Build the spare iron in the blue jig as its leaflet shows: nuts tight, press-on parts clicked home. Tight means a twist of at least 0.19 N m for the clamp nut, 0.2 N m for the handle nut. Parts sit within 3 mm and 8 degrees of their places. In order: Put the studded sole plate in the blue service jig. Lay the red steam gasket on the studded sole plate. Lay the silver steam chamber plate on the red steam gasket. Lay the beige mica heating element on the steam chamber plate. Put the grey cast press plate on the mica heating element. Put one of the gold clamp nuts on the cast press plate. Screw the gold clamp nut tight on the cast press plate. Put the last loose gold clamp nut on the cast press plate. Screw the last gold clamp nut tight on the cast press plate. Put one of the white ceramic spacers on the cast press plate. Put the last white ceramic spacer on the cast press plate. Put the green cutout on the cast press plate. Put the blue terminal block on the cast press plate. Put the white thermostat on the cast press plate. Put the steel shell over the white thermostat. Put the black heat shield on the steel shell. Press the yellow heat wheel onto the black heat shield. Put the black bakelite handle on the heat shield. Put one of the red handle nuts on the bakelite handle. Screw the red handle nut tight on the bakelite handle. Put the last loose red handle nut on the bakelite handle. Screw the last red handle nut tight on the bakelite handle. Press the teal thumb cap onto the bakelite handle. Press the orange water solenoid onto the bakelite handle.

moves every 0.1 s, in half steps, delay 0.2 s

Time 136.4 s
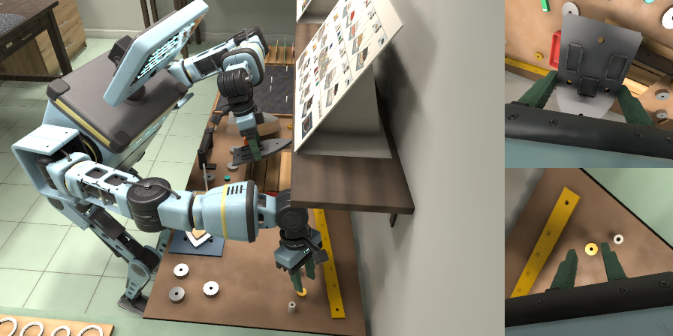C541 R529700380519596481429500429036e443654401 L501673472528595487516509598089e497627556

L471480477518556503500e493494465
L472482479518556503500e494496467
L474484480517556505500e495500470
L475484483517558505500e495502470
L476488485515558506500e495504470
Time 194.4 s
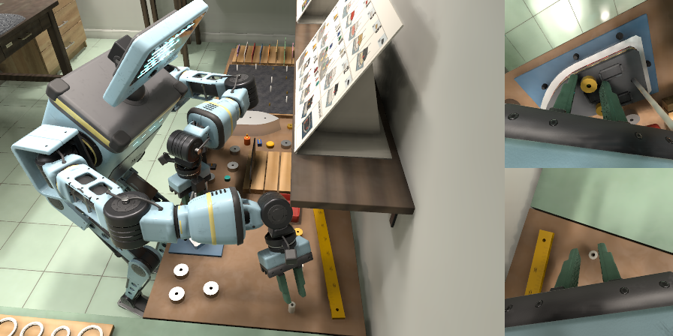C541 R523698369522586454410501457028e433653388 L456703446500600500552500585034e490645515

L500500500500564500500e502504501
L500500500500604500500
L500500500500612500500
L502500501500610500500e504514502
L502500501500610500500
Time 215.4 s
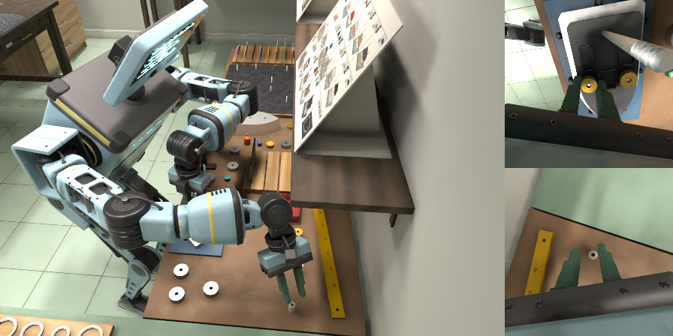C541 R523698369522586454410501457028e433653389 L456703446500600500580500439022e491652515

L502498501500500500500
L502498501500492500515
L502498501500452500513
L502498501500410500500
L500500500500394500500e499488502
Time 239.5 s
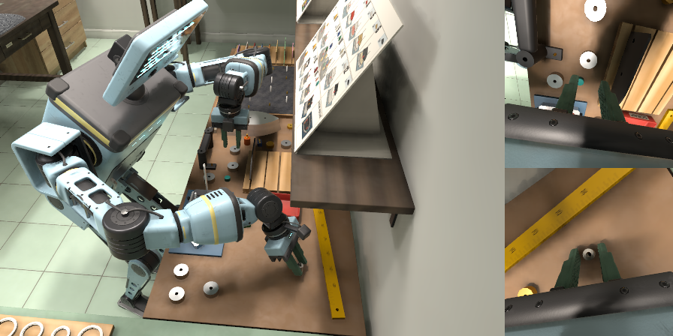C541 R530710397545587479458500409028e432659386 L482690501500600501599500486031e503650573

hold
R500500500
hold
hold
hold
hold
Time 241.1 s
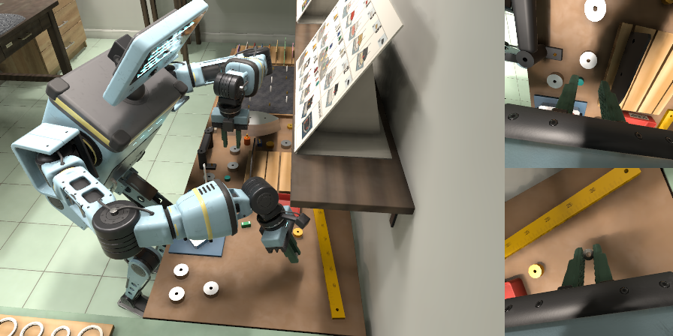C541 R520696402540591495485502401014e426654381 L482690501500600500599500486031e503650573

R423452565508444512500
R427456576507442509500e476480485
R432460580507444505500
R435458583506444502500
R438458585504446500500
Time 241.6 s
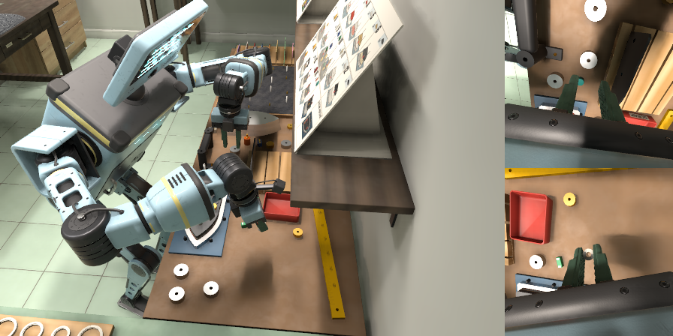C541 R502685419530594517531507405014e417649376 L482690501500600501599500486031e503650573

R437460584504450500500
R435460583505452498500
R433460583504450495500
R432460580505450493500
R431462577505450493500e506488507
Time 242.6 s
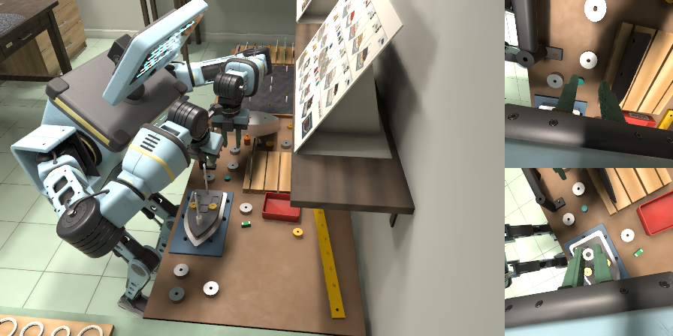C541 R465667460509589546598500481014e419647377 L482690501500600501599500486031e503650573

R495504507
R499500502500498500500
hold
hold
R502508501
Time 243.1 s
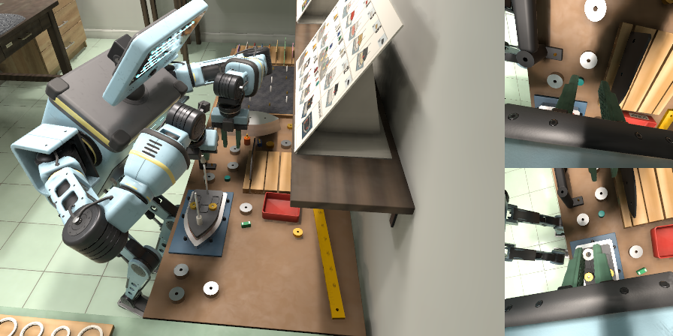C541 R464668462506587548600498491014e419650377 L482690501500600501599500486031e503650573

R502516501503500499500
R502518501
R500516500502500501500
R500510500
hold
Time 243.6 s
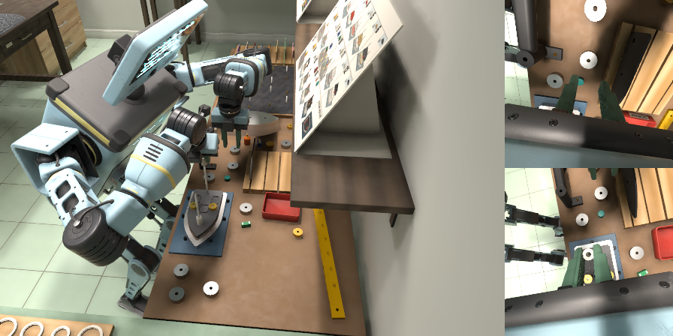C541 R464671462506587549600498491014e419652376 L482690501500600501599500486031e503650573

hold
hold
R500534500
R500568500
R500580500e489538489
R500578500e490534492
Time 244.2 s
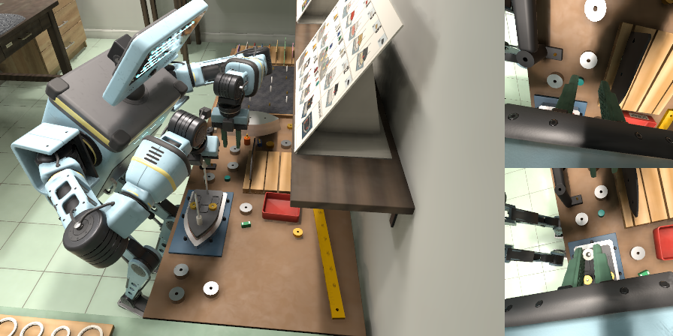C541 R464679462506587550600499491014e418657375 L482690501500600501599500486031e503650573

R500578500e489536491
R500574500
R501554498
R501530498
R500512500
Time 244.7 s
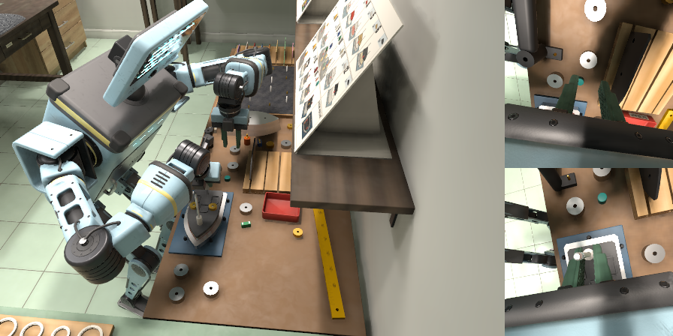C541 R465698462506587550600499491014e416666374 L482690501500600501599500486031e503650573

hold
hold
R500502500500500500514
R500500500500500500509
hold
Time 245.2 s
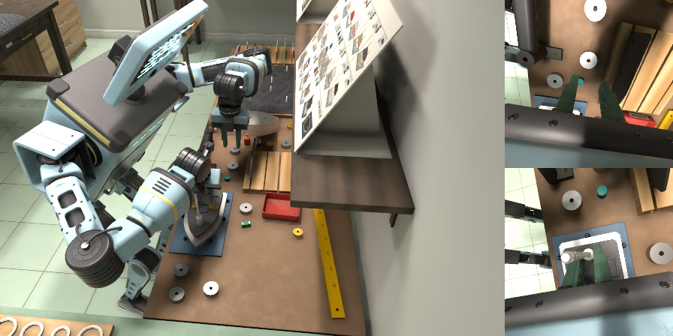C541 R465700462506587549600498491024e416667374 L482690501500600501599500486031e503650573

hold
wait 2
R498474488
R498448478499504502500
R500444474492516508500
R502456475484530513500
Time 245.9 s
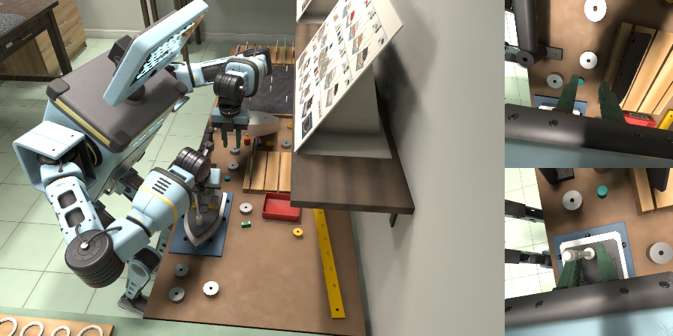C541 R465696460506587549600498491023e415664373 L482690501500600501599500486031e503650573

R506468474479542515500
R515480469477552519500
R529494462477556519500e514460512
R542508457478554517500e517466516
R554522453479556515500e521478517
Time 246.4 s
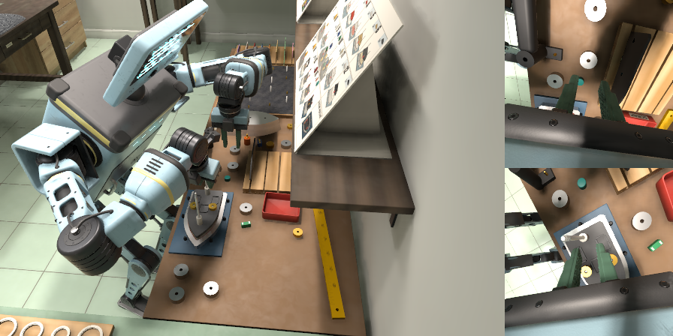C541 R468687451509595530587508450023e417652375 L482690501500600501599500486031e503650573

R563532453479556513500e529488523
R568540457481556514500e536496528
R570544462482556512500e544500536
R564544472482556512500e548500542
R556542480483554510500
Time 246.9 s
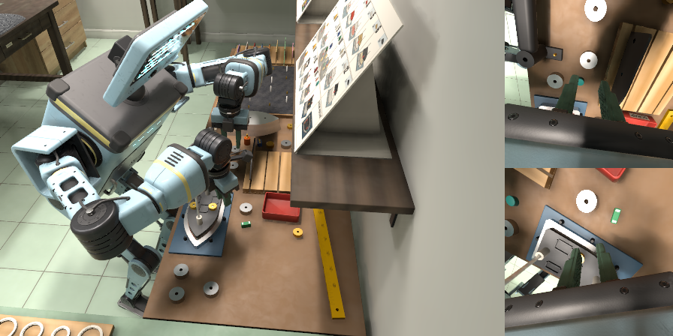C541 R485695439505600508548505412023e426649382 L482690501500600501599500486031e503650573

R534524491489532506500
R512508498496510500500
hold
hold
R502520501500502500500
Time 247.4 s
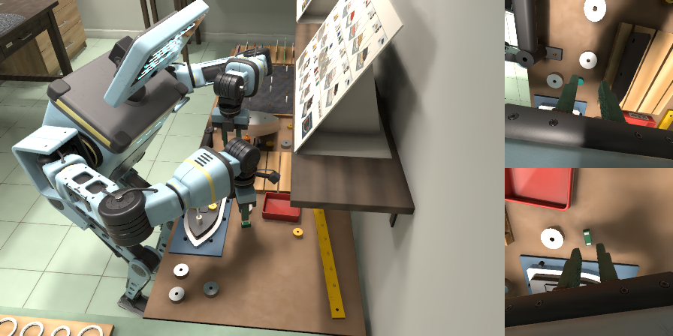C541 R492701436501600499524499403023e432650388 L482690501500600501599500486031e503650572

R502542501502504501500
R499552502501504503500
R499544502501504503500
R502528501
R500510500501502498500
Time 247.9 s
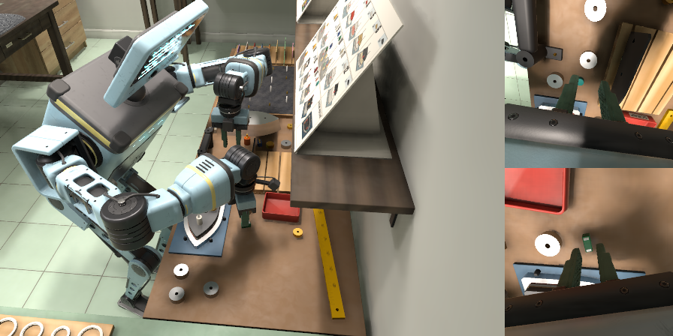C541 R492711437500600500521500402023e433655388 L482690501500600501599500486031e503650572

hold
R500498500500500500500
hold
R500500500500500500477
hold
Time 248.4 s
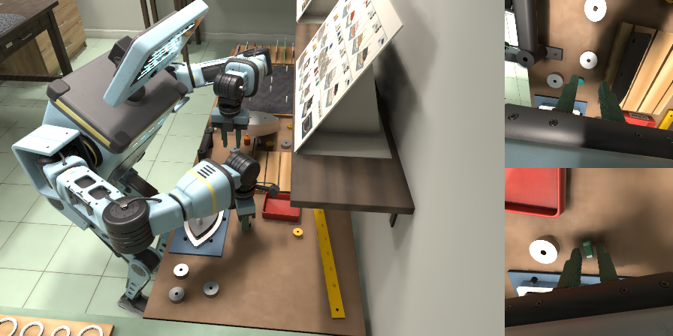C541 R493712436500600500520500402023e433655388 L482690501500600501599500486031e503650572

hold
hold
hold
hold
R499472502500492500500
R495444502500480500500
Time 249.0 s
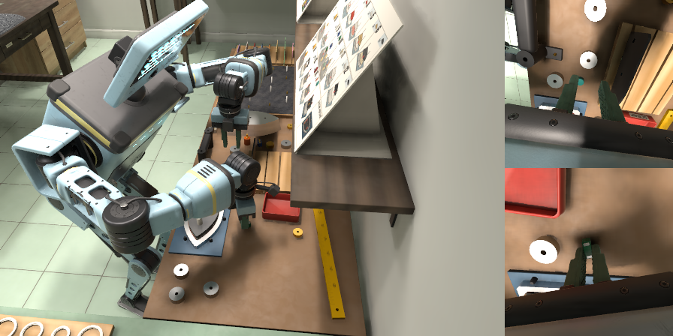C541 R493712436500600500520500402011e433655387 L482690501500600501599500486031e503650572

R479438509500462500500
R460446518500446500500
R441454527500438500500e483474489
R425458534500438500500e481472488
R415466538500438500500
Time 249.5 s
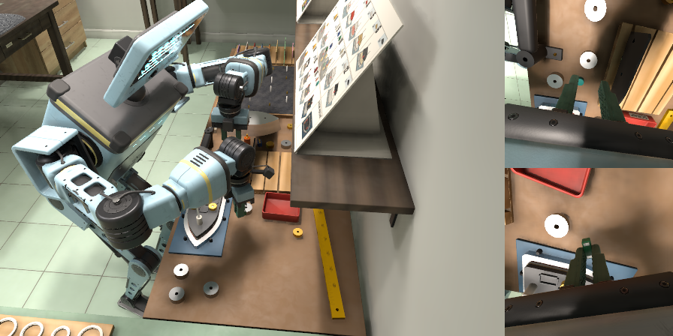C541 R486698439501600500551500414011e430649386 L482690501500600501599500486031e503650573

R411476541499438502500
R417488539499436502500
R425502534500436500500
R442526524502436501500
R463540517501442503500e502520496
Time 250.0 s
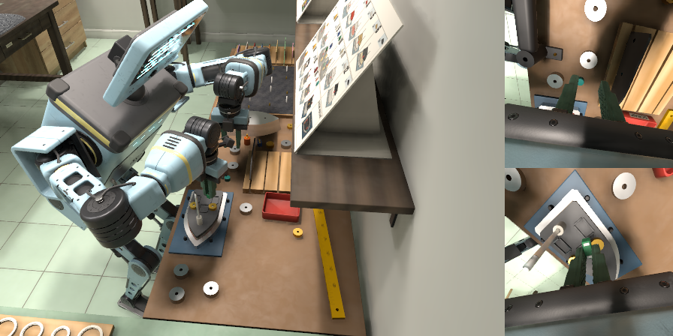C541 R462692451502600499593498463011e426646383 L482690501500600501599500486031e503650573

R483530510499464502500e504514500
R494510504500488500500e502506501
hold
hold
R502508501
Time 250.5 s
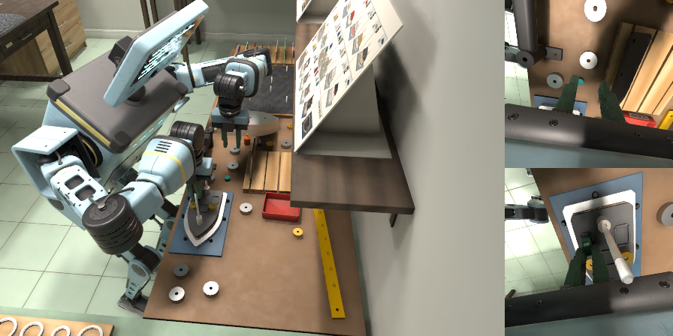C541 R457698453501600499600499491011e426649382 L482690501500600501599500486031e503650573

R502514501
R502518501
R500516500
hold
R500502500
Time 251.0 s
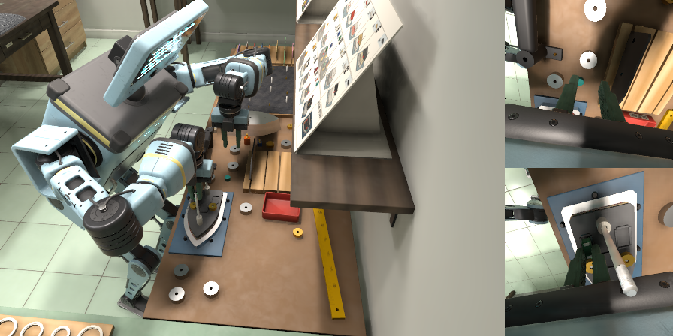C541 R457701453501600500600499490011e427651382 L482690501500600501599500486031e503650573

hold
hold
R500502500499500502514
R500502500499500502508
R500500500
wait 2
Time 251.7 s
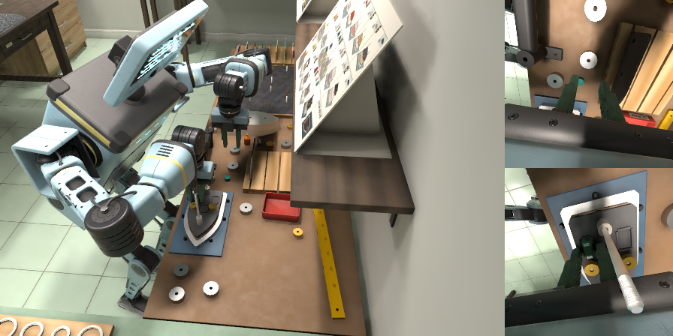C541 R457702453500600499600500490019e427652383 L482690501500600501599500486031e503650573

hold
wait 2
R500464500
R500434500
R500450500
R500484500
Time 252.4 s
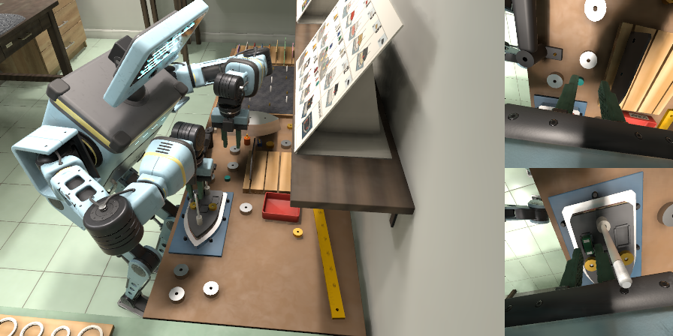C541 R457694453500600499600500490019e427648383 L482690501500600501599500486031e503650573

hold
hold
B499500500
B491497499
B477494498
B465491498
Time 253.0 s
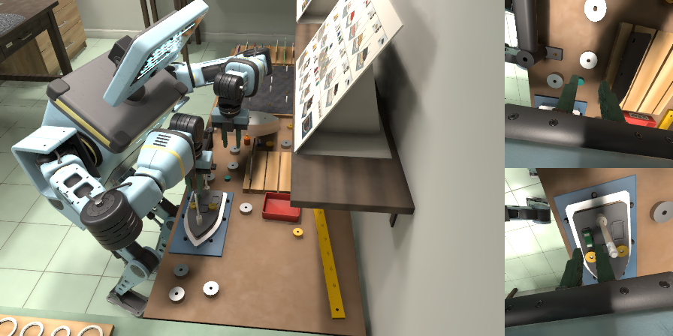C541 R456693453500600499600500490019e425647383 L481690501500600501599500486031e502650573

B463490498
B472492498
hold
hold
hold
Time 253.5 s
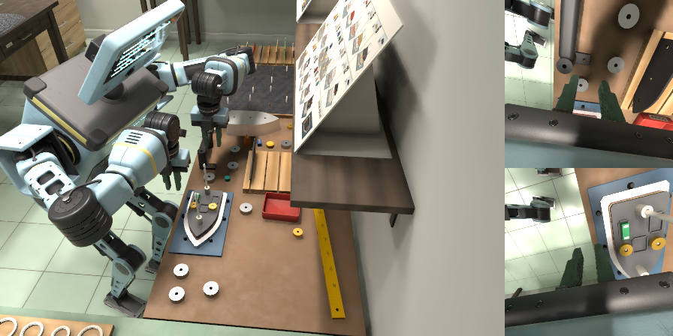C541 R439692455501600499599499490019e409647385 L464689502500600500599500485031e487650574

hold
hold
hold
hold
R492496466500476500500 L526512531500494500491
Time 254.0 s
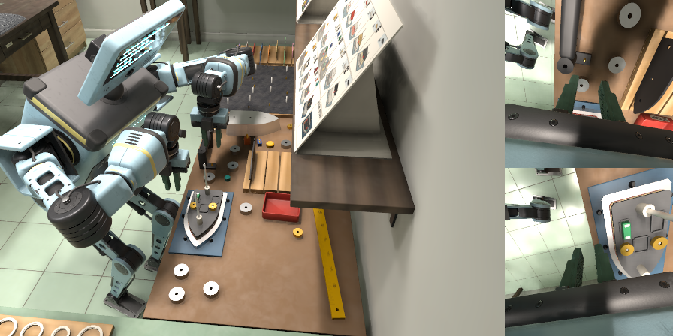C541 R441692455500600499599500490019e410647385 L466690502500600501599500486031e488650574

R484492430500454500500 L553522559501490498500
R478492413502448501500 L568524570501488498500
R478492408502448501500 L573518565500490500500
R479492411500446500500e421512456 L575514564500490500500e475510570
R482492423500450500500 L578516563501490498500
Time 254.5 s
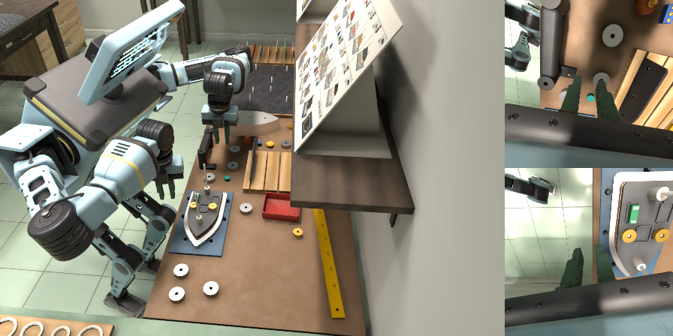C541 R437691440500600500598500521019e395651374 L477694514501600501600500492022e484655590

R489494454500468500500 L577518560498488499500
R496498483 L575524560499488502500
L573534559500488500500
L565538553500490500500
L538524533500494500500
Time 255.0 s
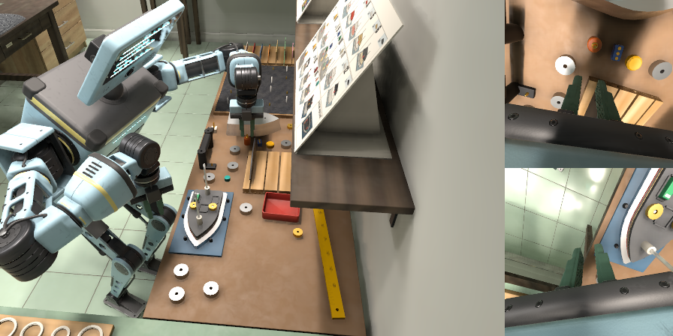C541 R434689427500600500587500548019e385653369 L498699531500600500600500503022e478659605

L512508512
hold
hold
hold
hold
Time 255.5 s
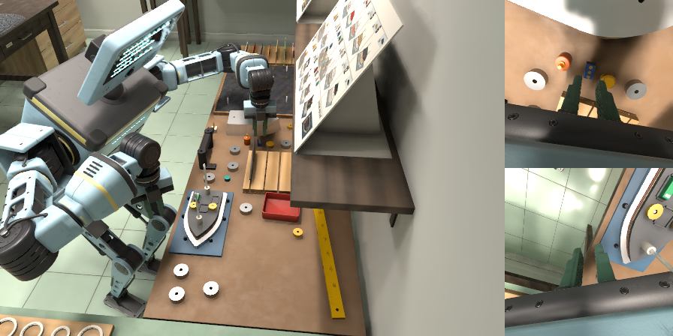C541 R434689427500600500588500548019e385653369 L505704537500600500600500507022e477661607

L499498497
hold
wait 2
L500520500
L502540501
L502548501498498499500
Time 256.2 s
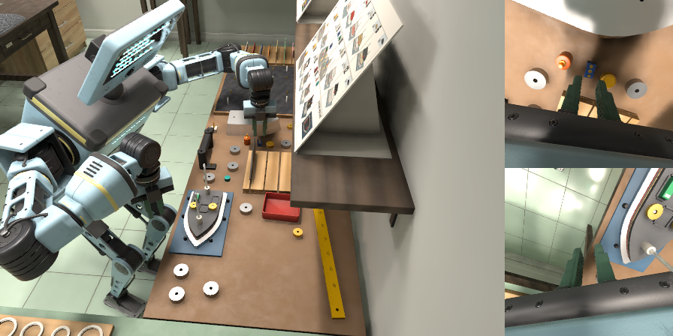C541 R434689427500600500588500548019e385653369 L505704536500600500600500507022e477661607

L500544500e496508505
L500528500
hold
hold
L500498500500500500478
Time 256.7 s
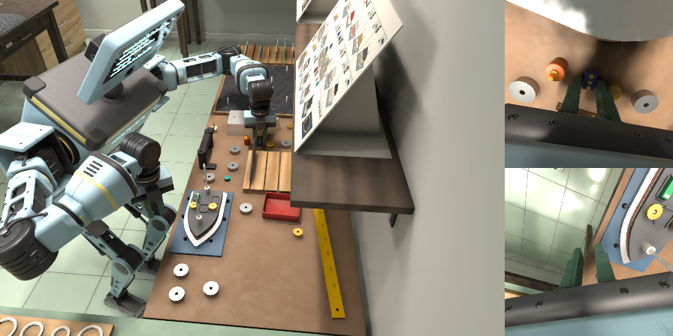C541 R434689427500600500588500548019e385653369 L505714537500600500600500507022e476664608

hold
hold
L500500500
hold
hold
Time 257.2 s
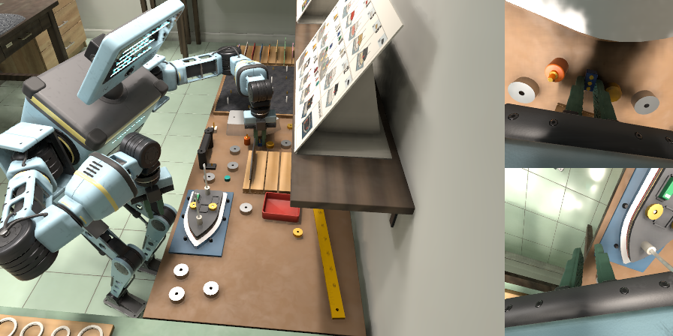C541 R434689427500600500588500548019e385653369 L505714537500600500600500507014e476664608

L497468497
L492436492503502499500
L482420475505504498500
L473420456505504498500
L470422442505504498500e528458443
L469426435503502497500e526446437
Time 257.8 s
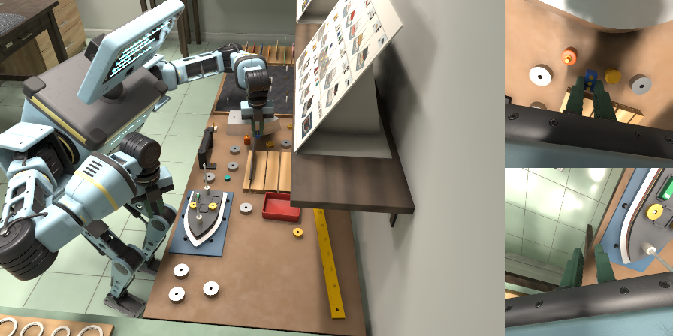C541 R434689427500600500588500548019e385653369 L501698531502600502600498505014e479659602

Re501504498 L472432427503502497500e522438431
L476438423503504499500e516432426
L479444415e512438418
L481452412500502500500e510454413
L480466407500504500500e509470406
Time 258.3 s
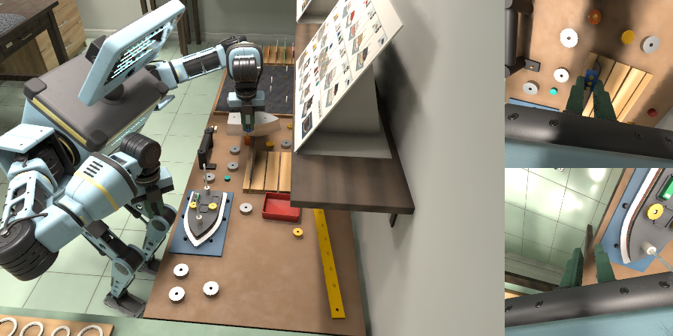C541 R434689427500600500588500548019e385652369 L494679508503600505600497502014e485642583

L483472402501504498500e504474402
L480484398500504500500e500482402
L477498399498504499500e496490407
L474514402497504501500e493500408
L470526405497504501500e491508414
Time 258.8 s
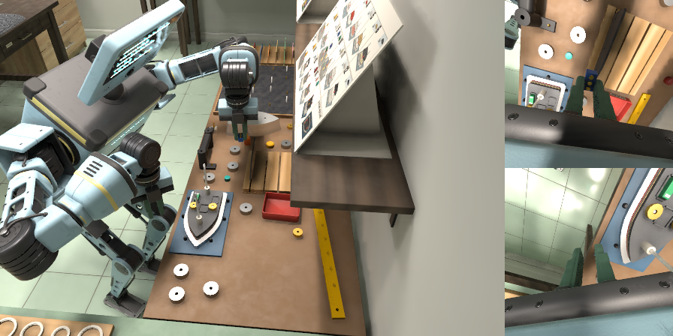C541 R434689427500600500588500548019e385652369 L488674481504600505600496499014e485636556

L465540412497504501500e489516422
L460550418496506500500e489522433
L455560427495506502500e489528437
L453568437495504502500
L454576448494506504500
